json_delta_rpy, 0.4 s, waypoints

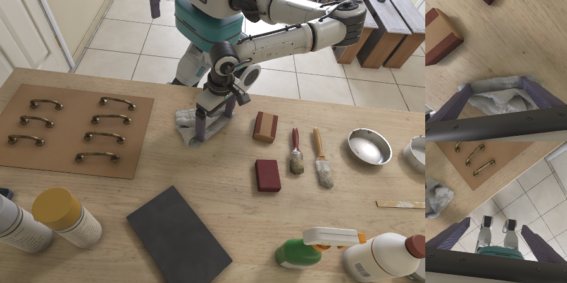R 365 69 250, 0 0 -100, 0 -100 0, 128. L 358 413 13, 0 1 -100, 99 13 0, 120. Camera 728 748 666, -41 -37 -83, -75 65 8

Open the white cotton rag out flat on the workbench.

{"right": {"position": {"x": 0.5, "y": 0.7, "z": -0.2}, "rotation": {"roll": 0.0, "pitch": 0.1, "yaw": 0.0}}, "left": {"position": {"x": 8.7, "y": -20.7, "z": -5.0}, "rotation": {"roll": -0.4, "pitch": 0.0, "yaw": -26.2}}}
